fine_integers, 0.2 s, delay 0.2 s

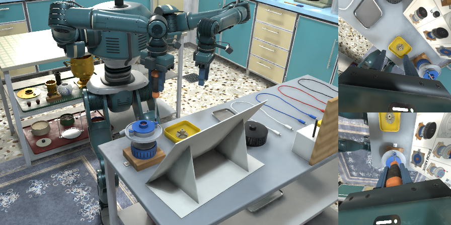R 458 -1 295, 0 -1 -100, 87 49 -1, 29. L 391 224 251, 0 -1 -100, 70 -72 1, 47. Base. Camera 1437 -393 822, -78 35 -51, 40 92 2
45809,-111,29529,15783,27137,-150,2894,39132,22371,25149,28998,11806,-71,4738,0,0,0

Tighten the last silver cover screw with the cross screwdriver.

45500,-247,29864,3494,31185,2,0,39107,22384,25177,28995,11805,-65,4738,-15,10,0
